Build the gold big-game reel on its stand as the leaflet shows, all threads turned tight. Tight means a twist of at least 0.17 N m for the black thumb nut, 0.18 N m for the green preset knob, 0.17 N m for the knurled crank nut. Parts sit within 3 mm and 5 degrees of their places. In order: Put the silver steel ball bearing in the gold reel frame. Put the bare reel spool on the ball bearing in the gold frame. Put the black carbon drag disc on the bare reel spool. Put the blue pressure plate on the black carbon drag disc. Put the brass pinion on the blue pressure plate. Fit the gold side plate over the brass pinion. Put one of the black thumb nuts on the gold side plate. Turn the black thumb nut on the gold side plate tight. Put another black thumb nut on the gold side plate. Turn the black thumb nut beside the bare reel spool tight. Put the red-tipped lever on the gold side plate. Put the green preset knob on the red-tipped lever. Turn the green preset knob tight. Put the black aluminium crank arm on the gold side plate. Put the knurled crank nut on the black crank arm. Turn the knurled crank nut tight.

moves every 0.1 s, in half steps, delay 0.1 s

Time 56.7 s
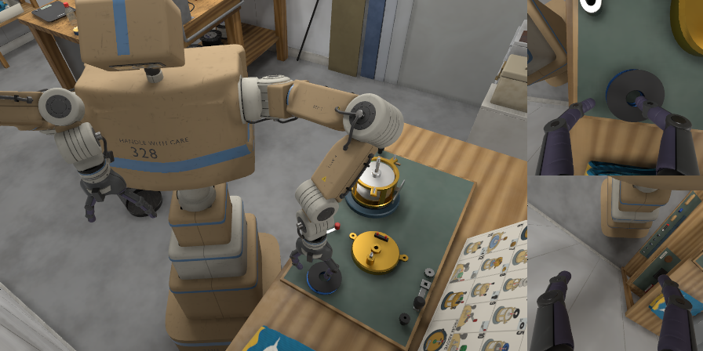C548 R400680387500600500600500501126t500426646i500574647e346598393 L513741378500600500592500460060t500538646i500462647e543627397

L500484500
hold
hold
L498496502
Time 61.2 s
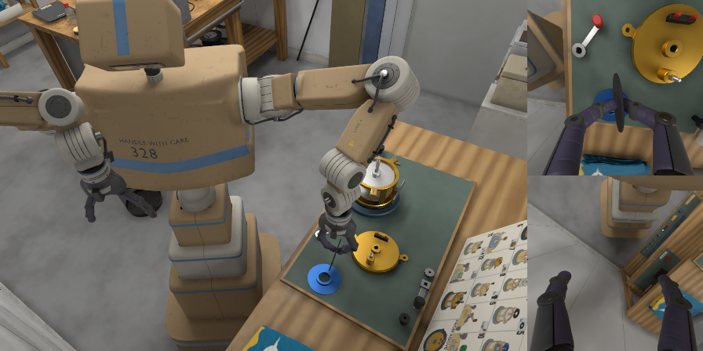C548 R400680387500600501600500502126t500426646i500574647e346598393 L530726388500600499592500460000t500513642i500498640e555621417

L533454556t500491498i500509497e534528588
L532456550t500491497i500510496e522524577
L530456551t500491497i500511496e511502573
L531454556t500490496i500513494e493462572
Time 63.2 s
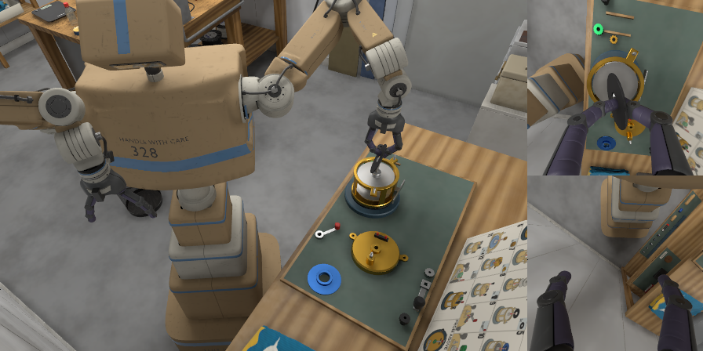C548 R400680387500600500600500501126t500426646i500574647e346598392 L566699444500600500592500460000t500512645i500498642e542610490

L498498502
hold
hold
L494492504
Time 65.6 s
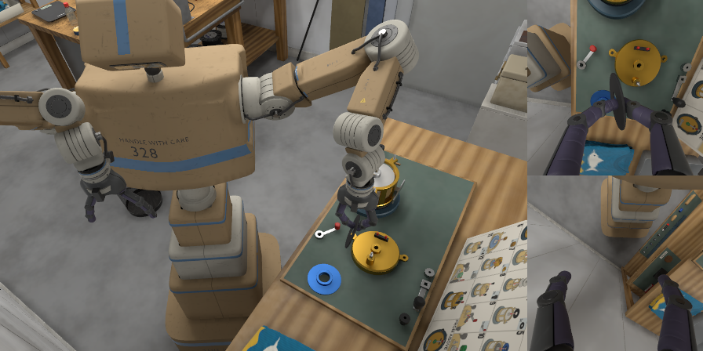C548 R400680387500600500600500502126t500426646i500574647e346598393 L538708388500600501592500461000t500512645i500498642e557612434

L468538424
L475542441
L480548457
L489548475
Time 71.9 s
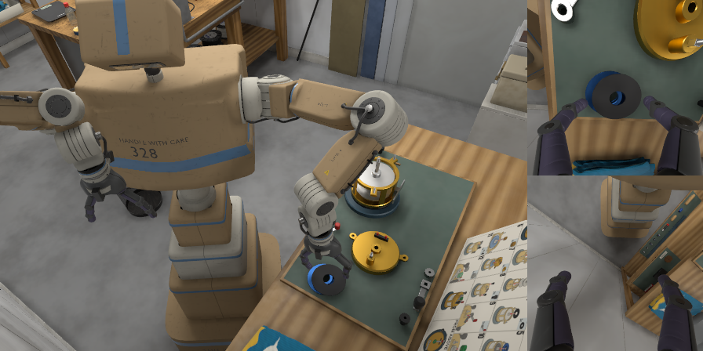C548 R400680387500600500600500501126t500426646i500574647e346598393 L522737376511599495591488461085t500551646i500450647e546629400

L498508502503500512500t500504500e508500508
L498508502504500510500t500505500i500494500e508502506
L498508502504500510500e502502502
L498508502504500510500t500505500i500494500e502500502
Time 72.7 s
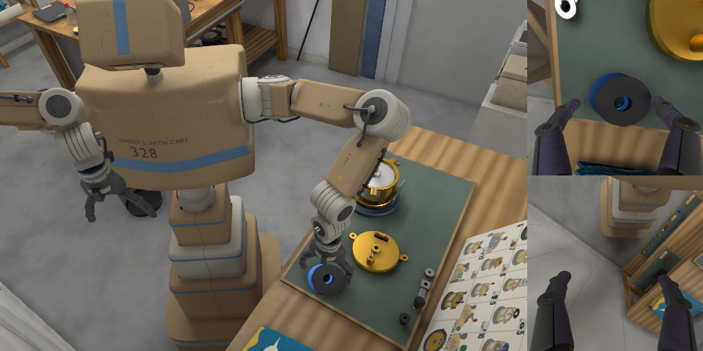C548 R400680387500600500600500501126t500426646i500574647e346598393 L521741376498600501592502460106t500561646i500439647e548629402

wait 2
L498498502
L498498500
L502496496
L504496490500500498500
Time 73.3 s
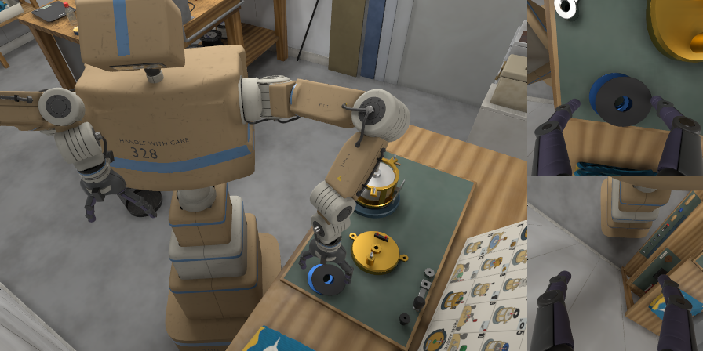C548 R400680387500600500600500501126t500426646i500574647e346598393 L521741376499600500592502460106t500562646i500439647e547629401

L509496488
L507498486
L504504492
L500510498
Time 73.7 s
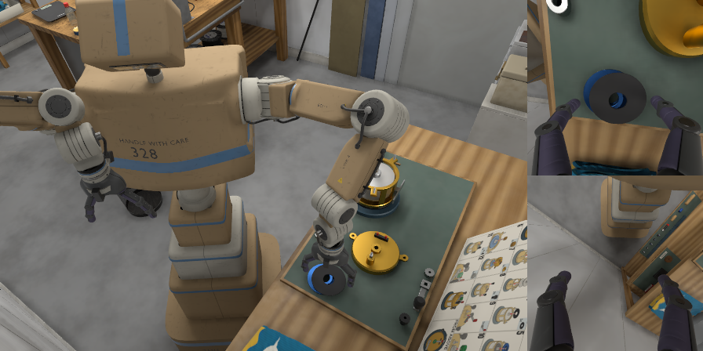C548 R400680387500600500600500501126t500426646i500574647e346598393 L523741373499600501592501460106t500562646i500439647e547629401

L500510502
L498506502
hold
L498498502
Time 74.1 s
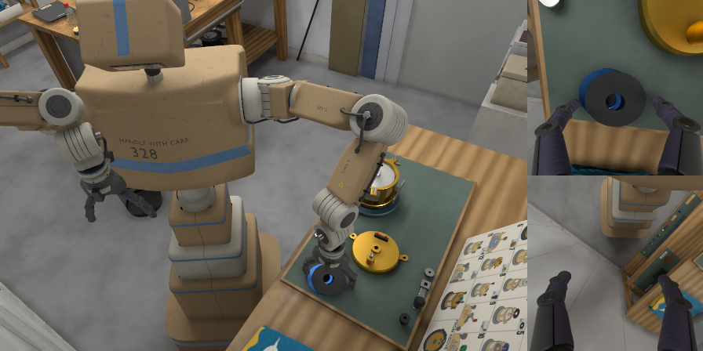C548 R400680387500600500600500501126t500426646i500574647e346598393 L523743373499600501592501460106t500562646i500439647e546630400

hold
Lt500486500i500511500
hold
Li500511500
Lt500499500i500499500
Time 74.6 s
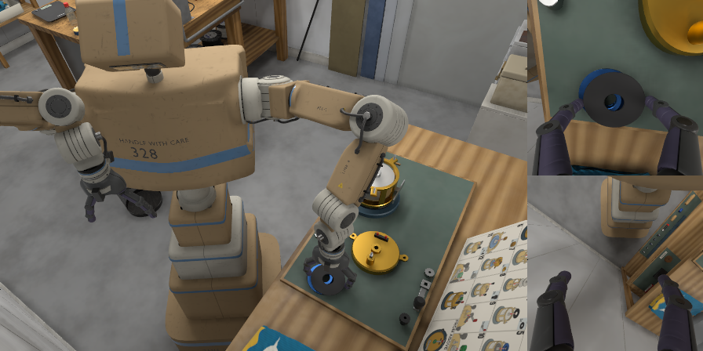C548 R400680387500600500600500501126t500426646i500574647e346598393 L523743373499600501592501460088t500551646i500446647e546630399

Lt500501501i500510501
Lt500494501i500520500
Lt500487500i500528498
Lt500484500i500523499
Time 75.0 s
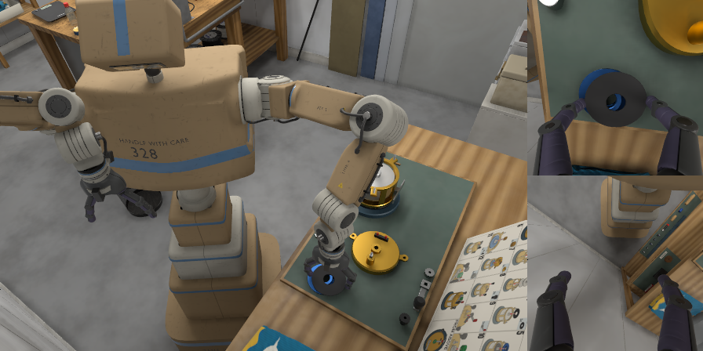C548 R400680387500600500600500501126t500426646i500574647e346598393 L523743373499600501592501460087t500554647i500450647e546630399

Lt500479498i500525497
hold
Li500526497
Lt500481499
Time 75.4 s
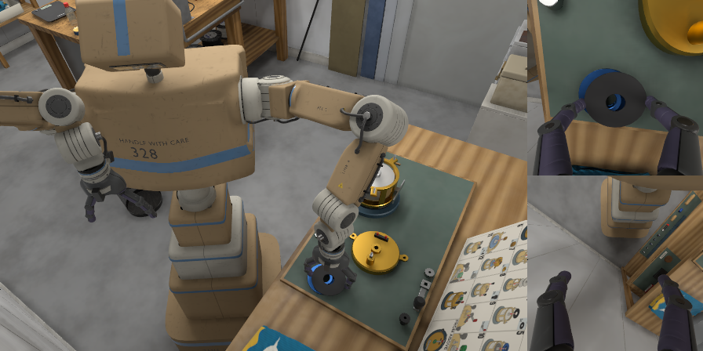C548 R400680387500600500600500501126t500426646i500574647e346598393 L523743373499600501592501460085t500552646i500450647e546630399

hold
L500486504
L500464506
L507446516
L518438535
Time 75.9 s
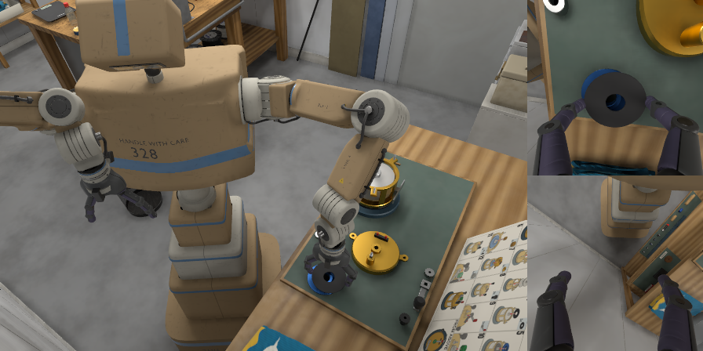C548 R400680387500600500600500501126t500426646i500574647e346598393 L523739373499600500592501460085t500552646i500450647e547628401

L533430558
L546420578
L548422584
L539440572e545514604
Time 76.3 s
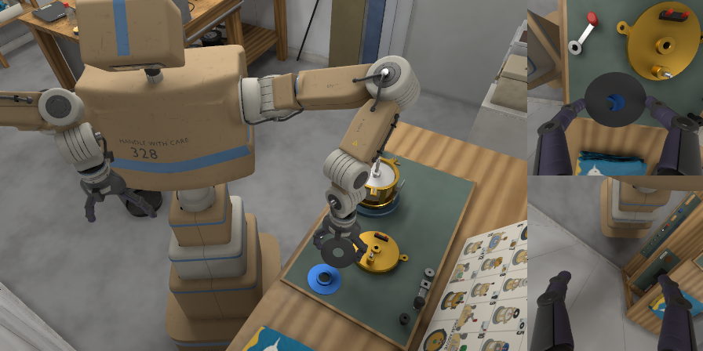C548 R400680387500600501600500502126t500426646i500574647e346598393 L531725386499600500592501460085t500552646i500450647e556622418

L531452560e536532586
L529458555e526536577
L529460555e513516571
L529460555e499478568
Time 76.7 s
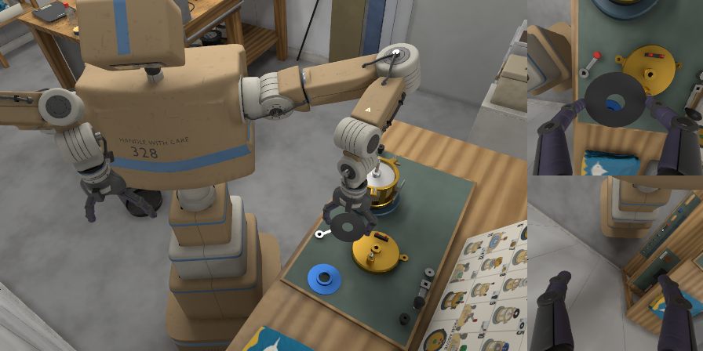C548 R400680387500600501600500501126t500426646i500574647e346598393 L538716397498600500592501460085t500552646i500450647e564628438

L531460558e483440567
L533462558e471426567
L539456566e462430578
L550444586
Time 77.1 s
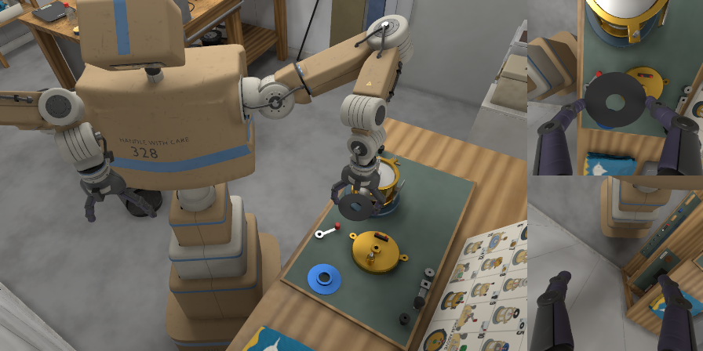C548 R400680387500600500600500501126t500426646i500574647e346598393 L545708408499600500592501460085t500552646i500450647e562619453

L561438607e438452625
L566448619e434472621
L563466613
L557482603
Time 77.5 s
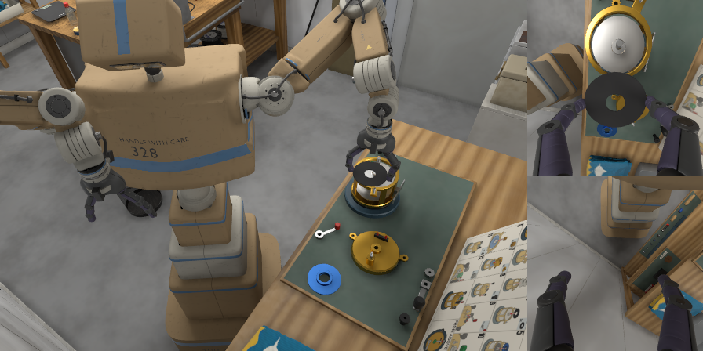C548 R400680387500600500600500501126t500426646i500574647e346598393 L558698430499600499592501460085t500552646i500450647e550609477

L544498578
L528508551
L515512527
L505510512
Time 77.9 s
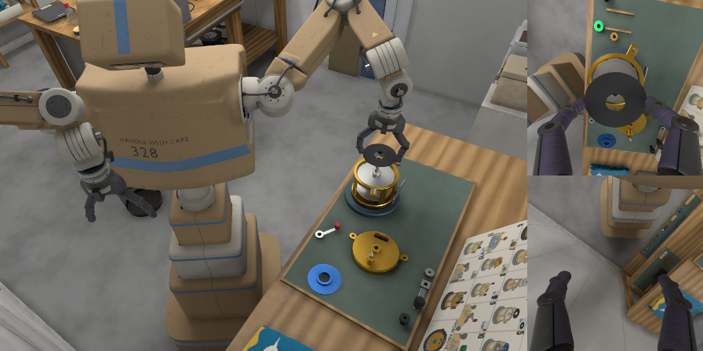C548 R400680387500600500600500501126t500426646i500574647e346598393 L566699443499600500592501460085t500552646i500450647e542608488

L500508504
L496504502
hold
L498498502
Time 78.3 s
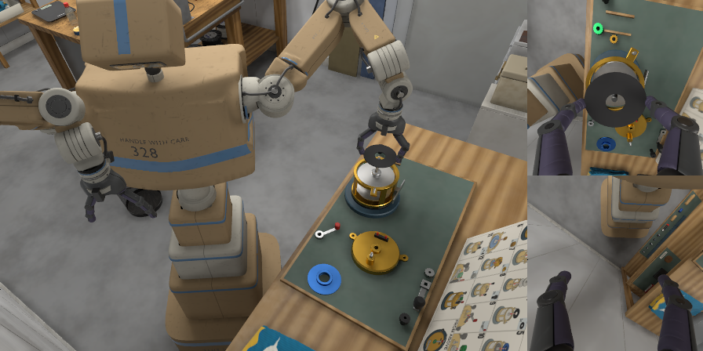C548 R400680387500600500600500501126t500426646i500574647e346598393 L566700444499600500592501460085t500552646i500450647e543609488

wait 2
L498514502
L496532502498500498500
L496548502
L496550502
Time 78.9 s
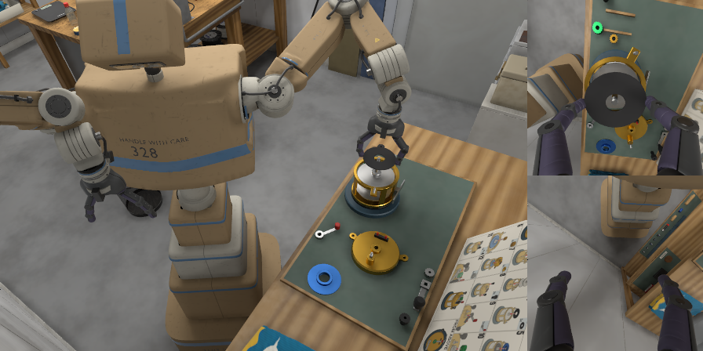C548 R400680387500600500600500501126t500426646i500574647e346598393 L566704444500600500592500460085t500552646i500450647e544611488

L498546502
L498538502
L498520502
hold
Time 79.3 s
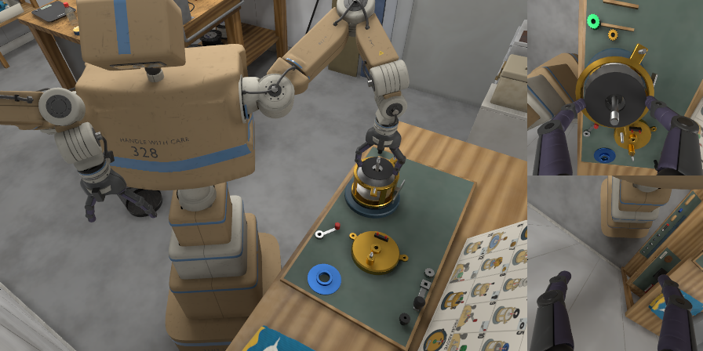C548 R400680387500600500600500501126t500426646i500574647e346598393 L566714444500600500592500460085t500552646i500450647e548616488

hold
Lt500486500i500521499
Lt500495500i500507500
Lt500501500i500499500
Lt500503500i500497500
Lt500505500i500495500
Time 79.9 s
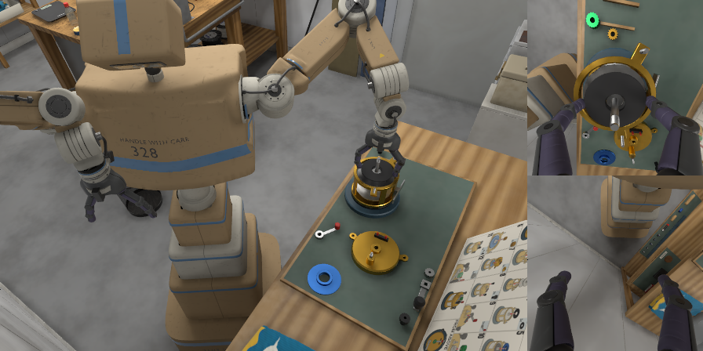C548 R400680387500600500600500501126t500426646i500574647e346598393 L566715444500600500592500460088t500553646i500448647e549617487

Lt500506500i500494500
Lt500503500i500496500
hold
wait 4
L498474502
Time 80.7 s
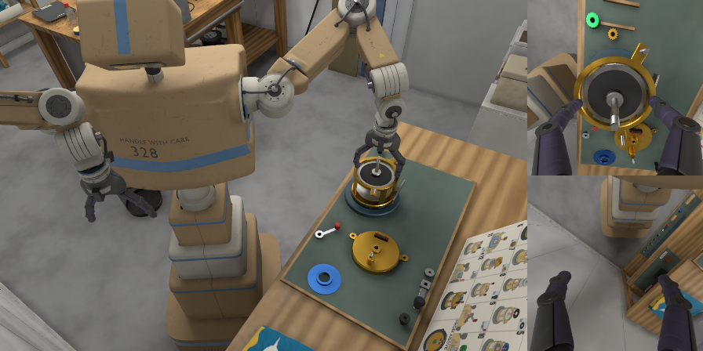C548 R400680387500600500600500501126t500426646i500574647e346598393 L566715444500600500592500460098t500558646i500443647e549617488

L498448502
L496426500
L490420492t500491500i500505500
L479436475t500485500i500511500
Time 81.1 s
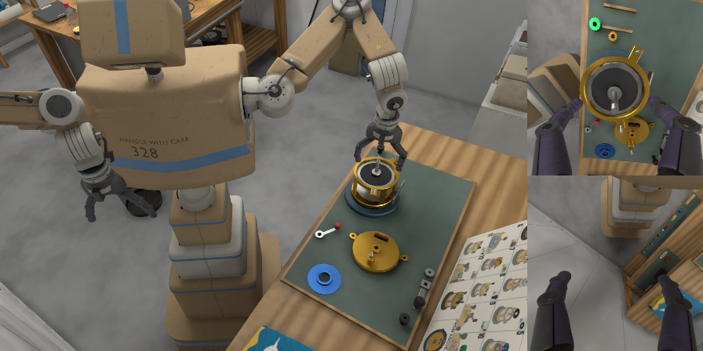C548 R400680387500600500600500501126t500426646i500574647e346598393 L566706444500600500592500460098t500558646i500443647e545612488

L468458452t500487500i500511500
L451484428i500511500
L438504409i500512500
L431526397t500498500i500510500e568526407
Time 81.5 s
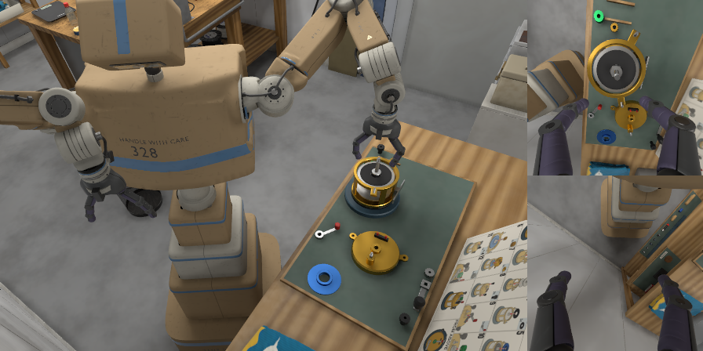C548 R400680387500600500600500501126t500426646i500574647e346598393 L560697435501600500592499460074t500544646i500454647e545607483

L429544395t500496500i500505500
L431556397t500493500i500503500
L433560403t500496500i500507499
L444552419t500499500i500502500e544586384
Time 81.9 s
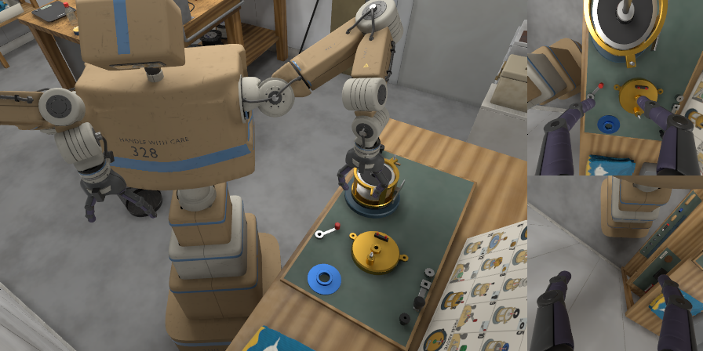C548 R400680387500600500600500501126t500426646i500574647e346598393 L546706413500600501592500460061t500540646i500462647e559615461

L457542438t500493499i500512498e517550405
L464534450t500498500i500498500e492496418
L464534448t500499500e474462409
L455542434e455456384
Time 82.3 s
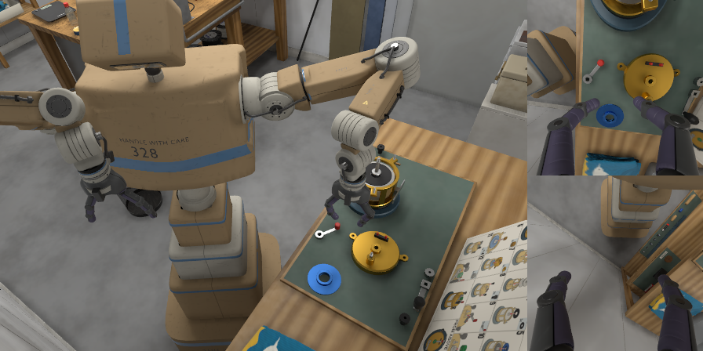C548 R400680387500600500600500502126t500426646i500574647e346598393 L537716399500600501592500461048t500534646i500470646e564624439

L446554417
L442560415
L446556421
L457548440
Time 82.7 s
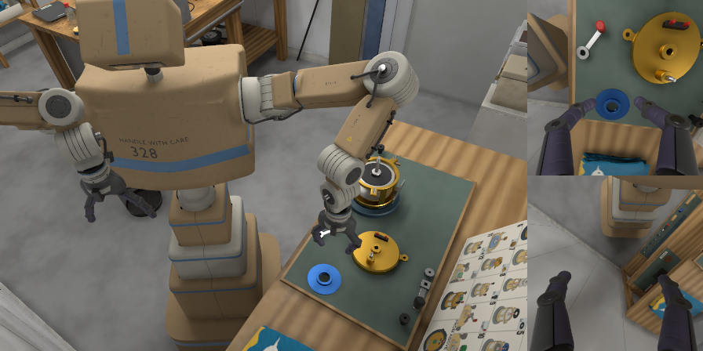C548 R400680387500600500600500501126t500426646i500574647e346598393 L527727384501600501592500461055t500536646i500465646e553619414

L472538461
L487524481
L494512494
L498504500
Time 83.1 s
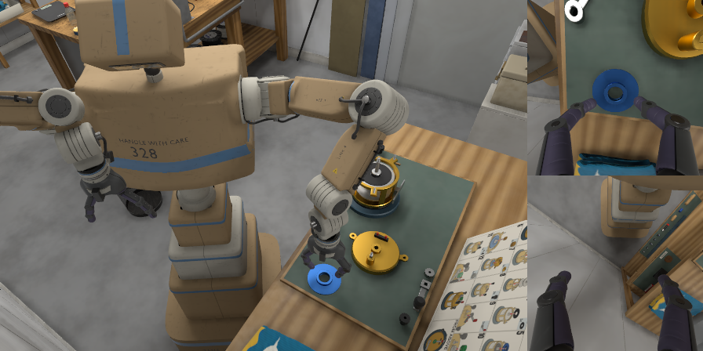C548 R400680387500600500600500502126t500426646i500574647e346598393 L521736375500600501592500461055t500536646i500464646e545624401

L500502502
hold
L498498502
hold
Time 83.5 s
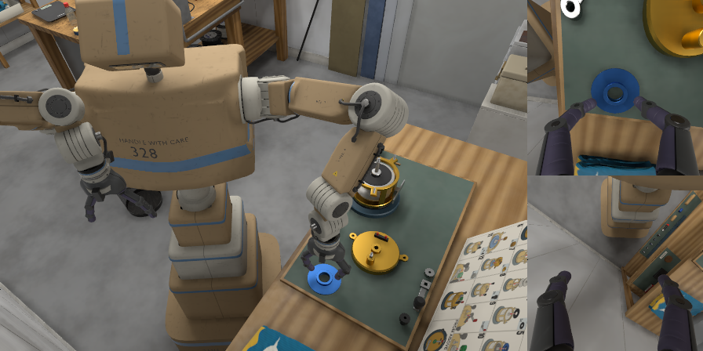C548 R400680387500600500600500501126t500426646i500574647e346598393 L520737375500600500592500460055t500536646i500464646e545625401

hold
L498508502
L500518502
L500522502
L498522502
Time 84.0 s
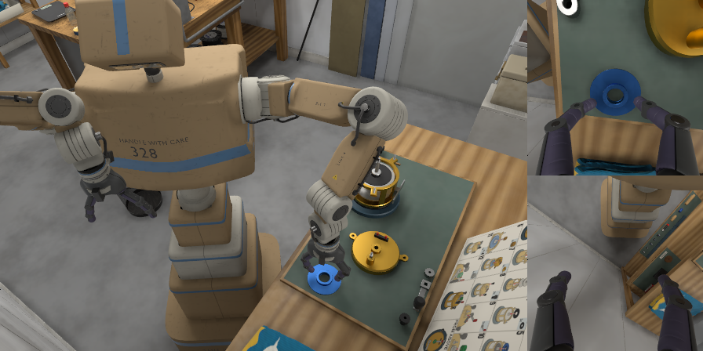C548 R400680387500600500600500501126t500426646i500574647e346598393 L521740375500600500592500460055t500536646i500464646e545626400

L498520502
L498516502
L498508502
L498502502500500500500
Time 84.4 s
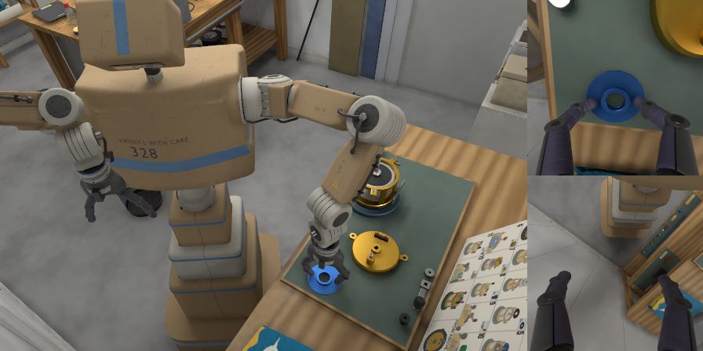C548 R400680387500600500600500501126t500426646i500574647e346598393 L520744375500600500592500460055t500536646i500465646e544629398

Lt500488500i500511501
Lt500496500i500505500
Lt500493499i500511499
Lt500490497i500516496
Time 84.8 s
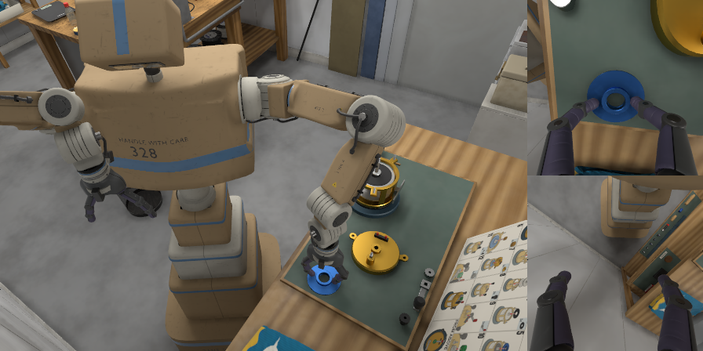C548 R400680387500600500600500501126t500426646i500574647e346598393 L520744375500600500592500460046t500531646i500468646e544629398

hold
Lt500490498i500513497
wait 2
L502480506
L506458510
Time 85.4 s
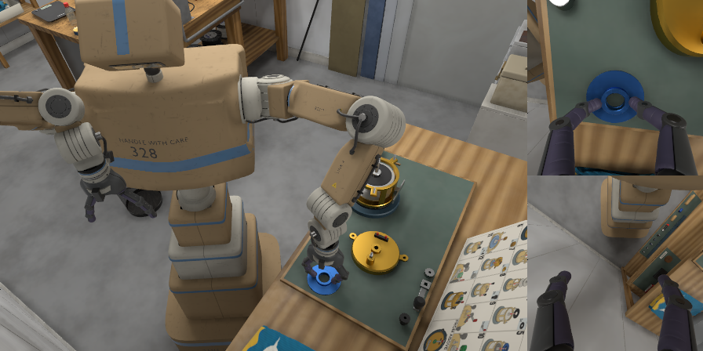C548 R400680387500600500600500501126t500426646i500574647e346598393 L520744375500600500592500460039t500529645i500473645e544629398

L515444527
L526440547
L543434570
L554428587
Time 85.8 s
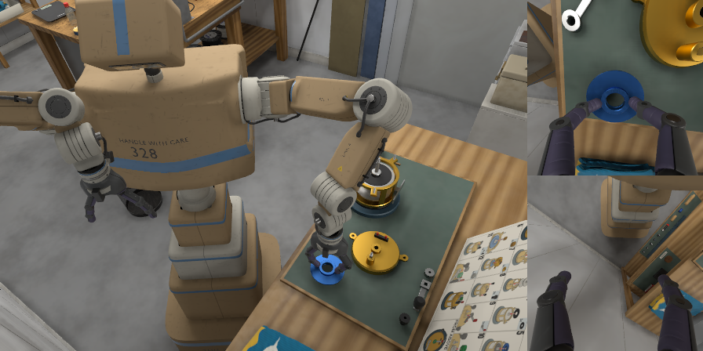C548 R400680387500600500600500502126t500426646i500574647e346598393 L524735380500600500592500460039t500528645i500473645e549623406

L550436582e556500623
L539446568e545520608
L535452558e530524592
L535454558e512498585
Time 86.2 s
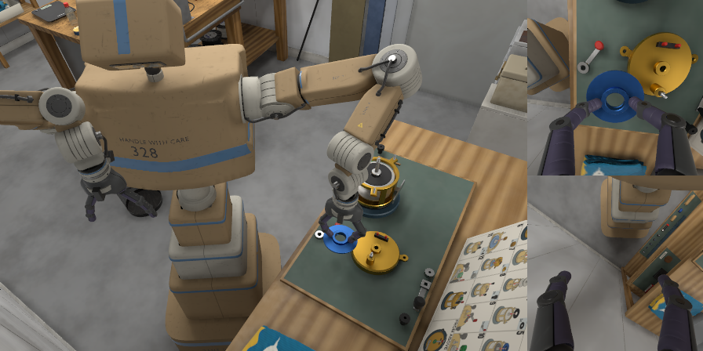C548 R400680387500600500600500501126t500426646i500574647e346598393 L534723395499600499592500460039t500528645i500473645e562623431

L537452562e488450580
L541448566502500498500e470420581
L545442572e460420590
L552436587e447430608
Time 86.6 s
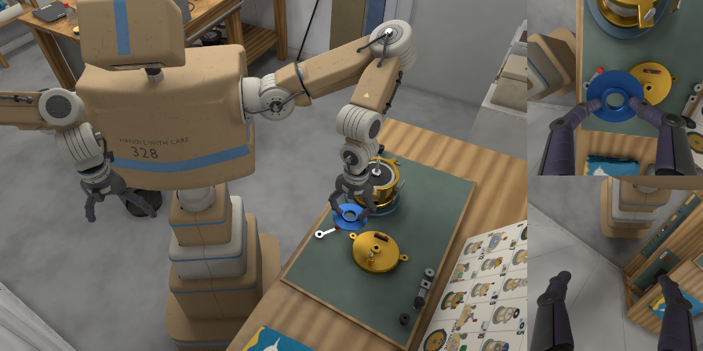C548 R400680387500600501600500501126t500426646i500574647e346598393 L541714406500600499592500460039t500528645i500473645e561616449

L561430599
L569430609e434472625
L569436611e448512618
L561458601e464526590
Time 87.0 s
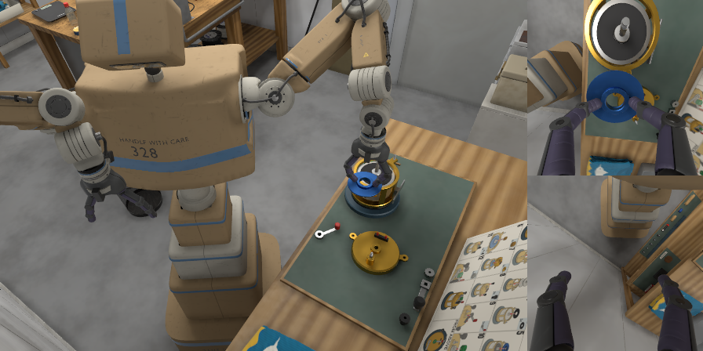C548 R400680387500600500600500501126t500426646i500574647e346598393 L554700425500600499592500460039t500528645i500473645e548605474

L552476583e471514555
L535494558
L518506533
L507510516
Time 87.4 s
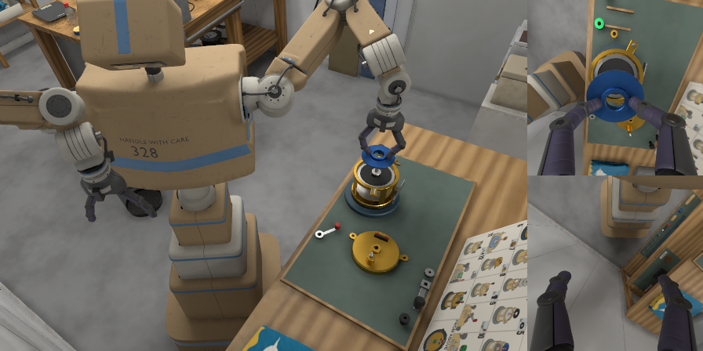C548 R400680387500600500600500501126t500426646i500574647e346598393 L565695442499600499592500460039t500528645i500473645e542608489

L504506506
L500502502
L498502502
hold
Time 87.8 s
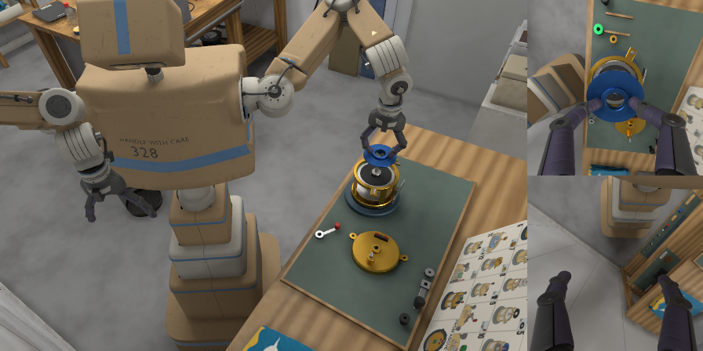C548 R400680387500600500600500501126t500426646i500574647e346598393 L566697444500600500592500460039t500528645i500473645e542609489

hold
L498498502
L498512502
L498530502
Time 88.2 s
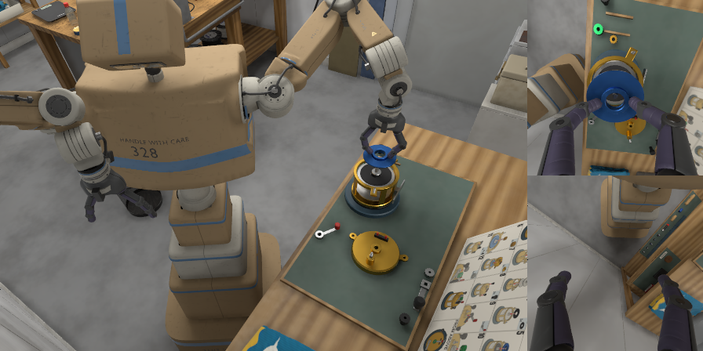C548 R400680387500600500600500501126t500426646i500574647e346598393 L566698444500600500592500460039t500528645i500473645e542610489

L498546502
L498554502
L498548500
L498536502
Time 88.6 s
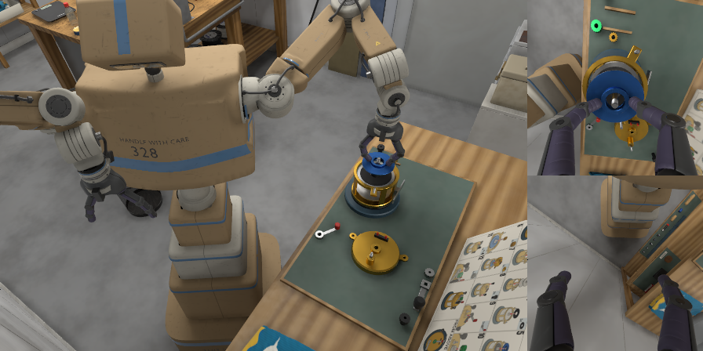C548 R400680387500600500600500501126t500426646i500574647e346598393 L566707444500600500592501460039t500528645i500473645e546614489

L496518502
hold
hold
hold
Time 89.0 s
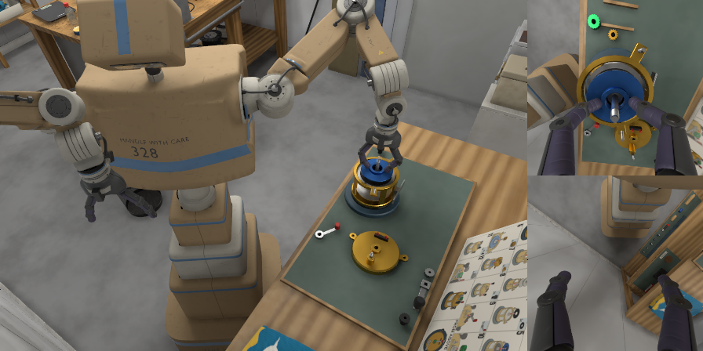C548 R400680387500600500600500501126t500426646i500574647e346598393 L566712444500600500592500460039t500528645i500473645e548617488

hold
L500498502
L500500502
L498504502
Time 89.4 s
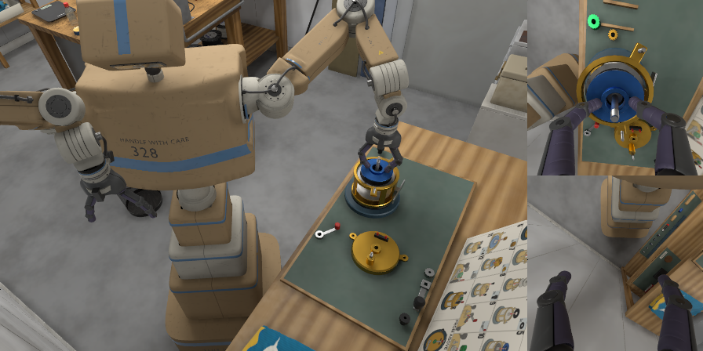C548 R400680387500600500600500501126t500426646i500574647e346598393 L566713444500600500592500460039t500528645i500473645e548617488

L498506502
L498508502
L498508502
L498508502
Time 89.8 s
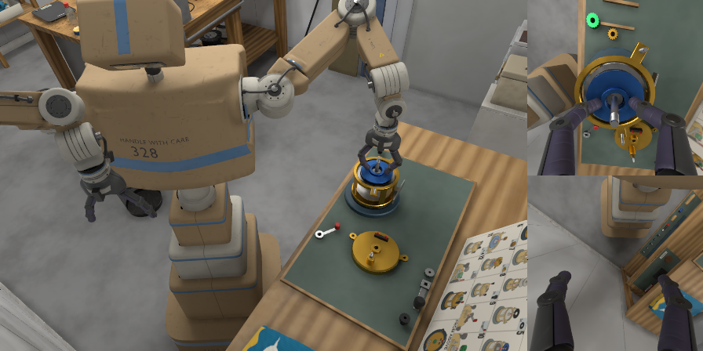C548 R400680387500600500600500501126t500426646i500574647e346598393 L566715444500600500592500460039t500528645i500473645e549618488

L498508502
hold
hold
hold
hold
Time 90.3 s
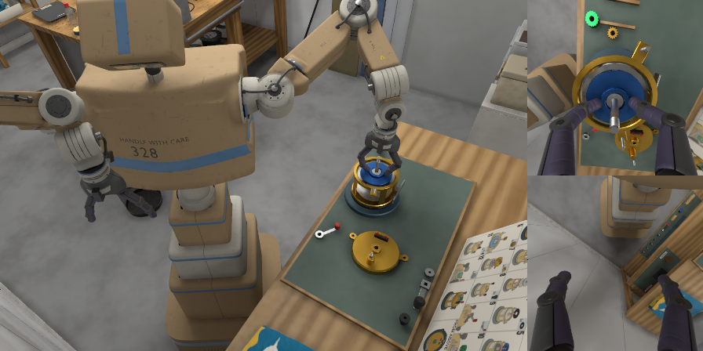C548 R400680387500600500600500501126t500426646i500574647e346598393 L566716444500600500592500460040t500529645i500473646e550619487

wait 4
Lt500495499i500509498
Lt500499500i500502500
Lt500502500i500498500
Lt500503500i500497500
hold
Li500498500
L498496502
Lt500501500
Lt500501500i500499500
Li500498501
Lt500501501
Lt500501501
hold
L498492502i500499500
L498474502t500501500
